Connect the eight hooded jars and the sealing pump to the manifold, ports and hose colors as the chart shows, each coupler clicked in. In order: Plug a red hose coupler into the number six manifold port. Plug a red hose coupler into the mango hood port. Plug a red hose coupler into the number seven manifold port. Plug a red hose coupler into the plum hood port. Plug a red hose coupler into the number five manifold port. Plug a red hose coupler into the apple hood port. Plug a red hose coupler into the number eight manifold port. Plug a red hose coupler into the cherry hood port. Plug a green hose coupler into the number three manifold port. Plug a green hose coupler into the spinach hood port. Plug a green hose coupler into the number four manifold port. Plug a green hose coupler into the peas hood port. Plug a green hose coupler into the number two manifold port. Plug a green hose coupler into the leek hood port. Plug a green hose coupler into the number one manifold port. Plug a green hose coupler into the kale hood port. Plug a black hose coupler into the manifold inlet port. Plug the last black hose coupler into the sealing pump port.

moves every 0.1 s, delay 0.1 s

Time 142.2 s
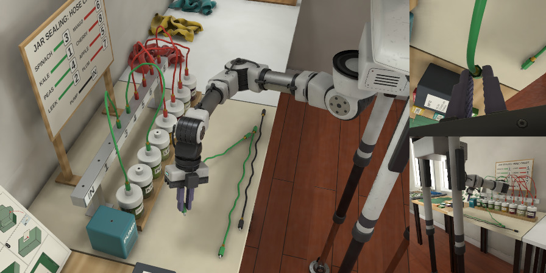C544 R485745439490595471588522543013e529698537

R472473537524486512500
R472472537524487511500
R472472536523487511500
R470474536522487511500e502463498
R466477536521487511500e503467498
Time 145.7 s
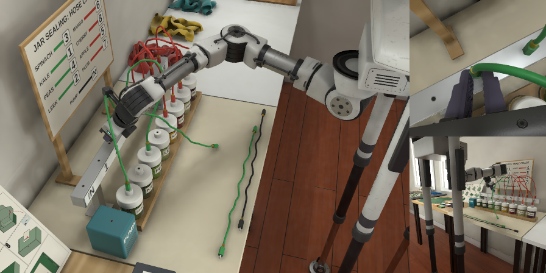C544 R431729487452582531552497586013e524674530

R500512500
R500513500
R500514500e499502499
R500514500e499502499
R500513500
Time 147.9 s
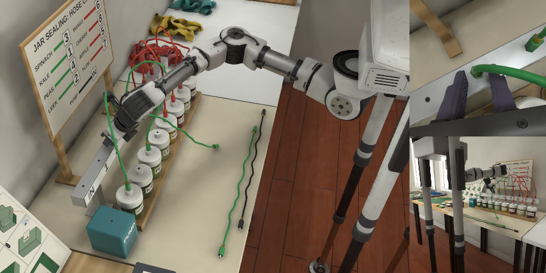C544 R431731486453582531552497585026e524675530

R523496487
R534496480e504491504
R543496475e505490505
R549497473e503492502
R551499474501500499500e502494501
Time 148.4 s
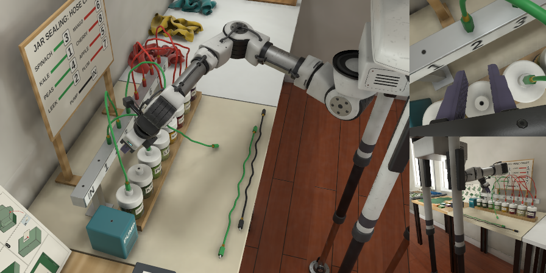C544 R448729477452582531552498586026e526672533

R550502478501498498500e502495501
R547507492503494495500e507496509
R545513509505490492500e513498517
R542519525507485489500e522499528
R539523536509482486500e528498533
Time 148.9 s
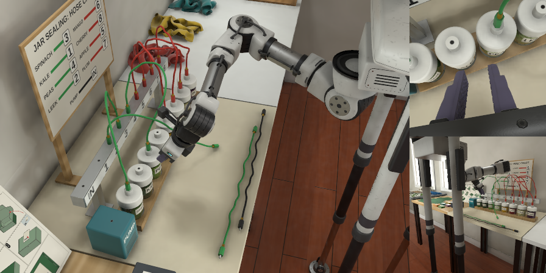C544 R476734475456585530537487592026e533669540

R538525541509481485500e532497532
R538526541509480485500e534498531
R539525541510480486500e535496528
R539525542510481486500e536493526
R538525542509481485500e536491522
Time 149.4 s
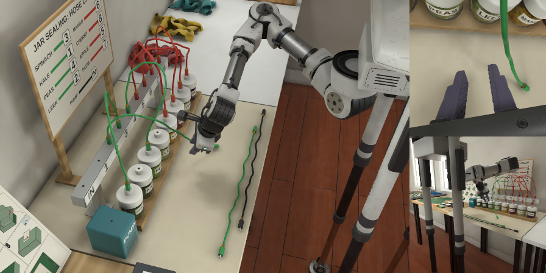C544 R497748497468589531495465594026e552667557

R537524541509481485500
R534525539509481486500
R529526537509483487500
R519528530508485489500e511498505
R508528522506488491500e500502501
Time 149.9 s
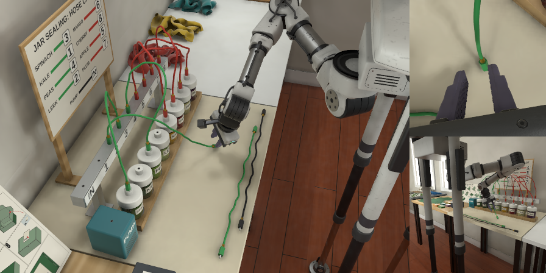C544 R514762517479591537455458579026e566664564

R501522514504492494500
R498515508502496497500
R499507504501498499500
R500502501
hold
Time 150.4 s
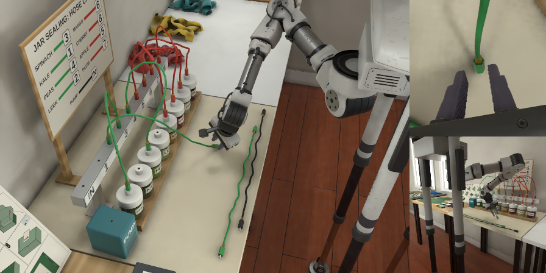C544 R514769521481590539446458573026e565667564

hold
R499503501500505499500
R498506503500509499500
R496510506500510500500
R497512506500508500500
R498510505501505499500
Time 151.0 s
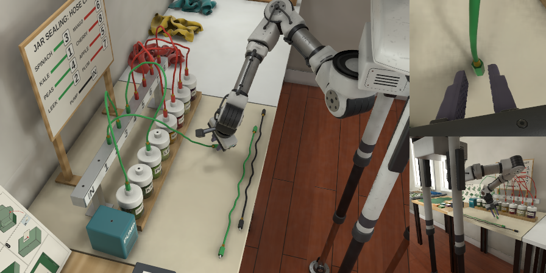C544 R513772523487590541455458579026e562671564

R499507503
hold
R500501501
R500500501500500501474
hold
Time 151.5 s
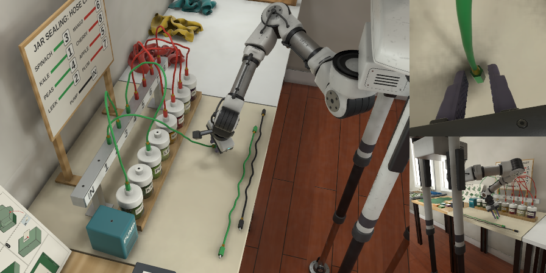C544 R513775524488590542457458580026e561673564

hold
hold
hold
hold
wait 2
R499494498499500500500
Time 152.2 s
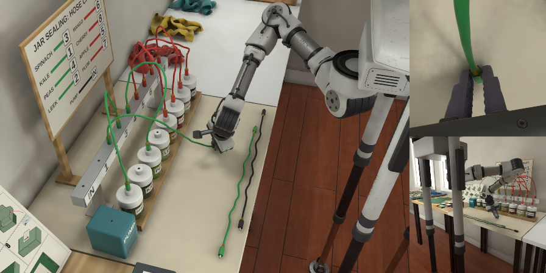C544 R513775524488590542457457580013e561673564

R497487497499501501500e502489499
R494478495497502504500e506485499
R489471492495503507500e511484501
R482467490493505511500
R476467488490507515500
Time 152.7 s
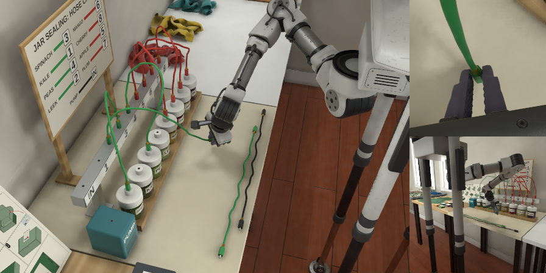C544 R508762521480591536466459585013e566666564

R470468488488509519500
R466470487487510521500
R465470487486510522500e514509507
R465469487486510522500
R465468487486510522500
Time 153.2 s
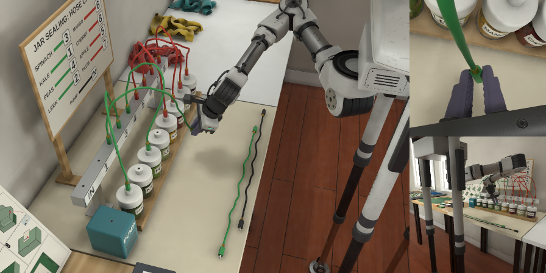C544 R491747515454586522494472596013e573668567

R465470488487510521500
R465476491488509519500
R466484494490507516500e494524501
R467496498493505512500e489522498
R471505502496503508500e490519498
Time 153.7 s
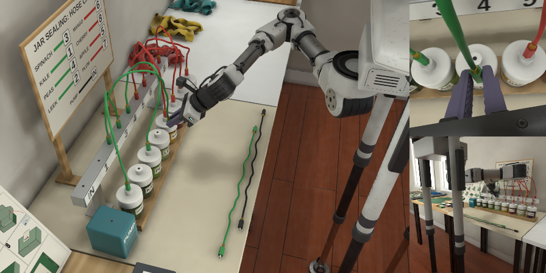C544 R472734510430570514516496599013e573680569

R478507503497502505500e491513497
R486505502e494509498
R494503501e498504500
Re499502500
R500500500
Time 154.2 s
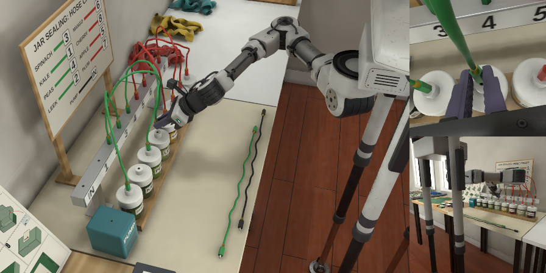C544 R464737511426566514518500598013e569686568

hold
hold
R500502500500500501500
R501505499
R501509499
R500511500
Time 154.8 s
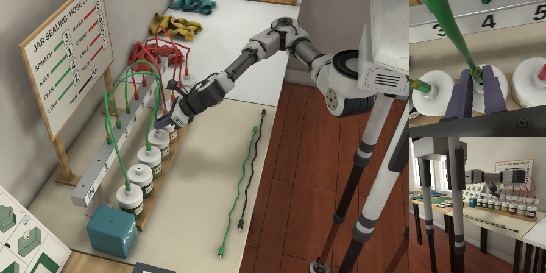C544 R464739511426566514518500598013e569688568

R500512500
R500512500
R500513500
R500514500e499502500
hold
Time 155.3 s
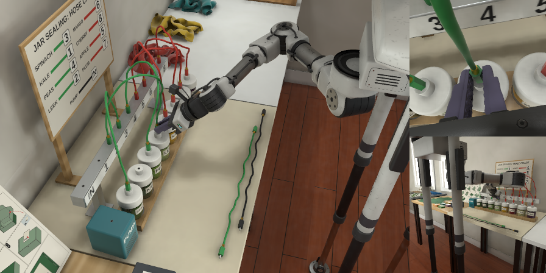C544 R464742511424564514518500598013e569691568

R500509500
R500505500
R500500500
hold
R500499500
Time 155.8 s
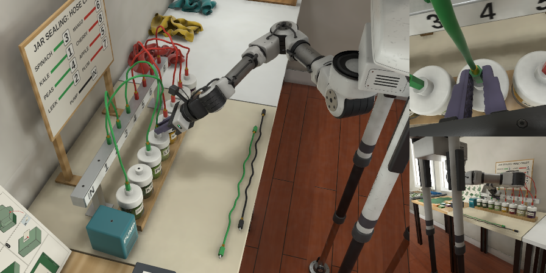C544 R464742511426565514518500598013e569690568

hold
R500499500500499500500
hold
hold
R500499500500500500513
